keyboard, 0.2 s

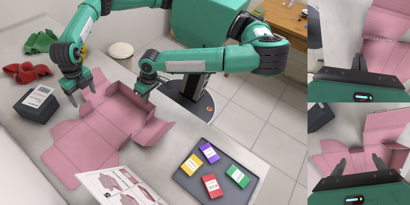R -241 628 494, 10 99 -7, 60 0 80, 84. L 5 673 527, -6 100 -7, -63 -10 -77, 2. Base. Camera 737, 5 79 61, 100 -6 0

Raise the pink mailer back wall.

R> a2 f2 s1 e1 L> x2
